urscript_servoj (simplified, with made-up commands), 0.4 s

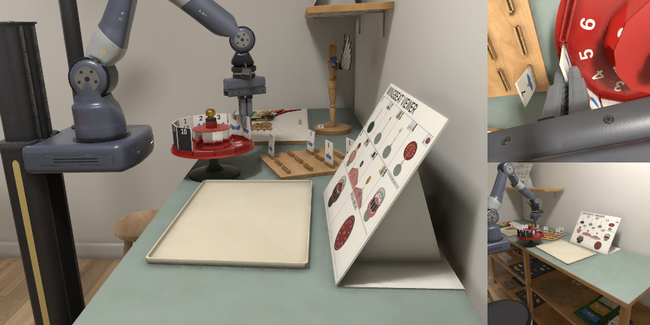R joints -6 34 96 0 50 -112, 477 45 147, 0 -1 -100, -88 -47 0, 4. Torso joints 585. Base. Camera 627 -1249 398, -12 95 -28, 99 11 -5
servoj([-0.1086, 0.5948, 1.6686, -0.0057, 0.8794, -1.9482])
rq_move(245)
set_torso([0.585])
set_base([0.000, 0.000, 0.0000])

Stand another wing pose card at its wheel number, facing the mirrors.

rq_move(210)
set_base([0.000, 0.000, -0.0001])
